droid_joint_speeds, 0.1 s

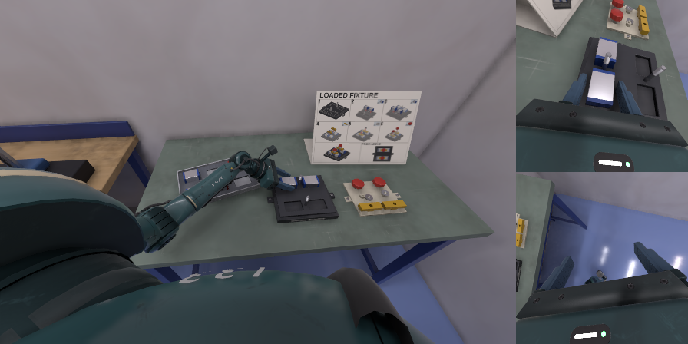R joints 117 -2 71 142 84 90 -112, 178 -486 340, 38 -25 -89, -55 -83 0, 110. L joints 25 23 -23 75 -104 56 -60, 572 127 47, 42 -72 -55, -86 -50 0, 54. Torso joints 485. Base. Head 25 46. Camera 102 34 574, 63 30 -72, 42 -91 0

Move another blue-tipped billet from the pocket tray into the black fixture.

[0.00, -0.01, 0.00, 0.00, 0.00, 0.00, 0.00, 0.00, -0.19, 0.31, 0.12, 0.53, 0.00, 0.06, 0.32, 0.51, 0.000, 0.000, 0.000, 0.00, 0.00, 0.00]
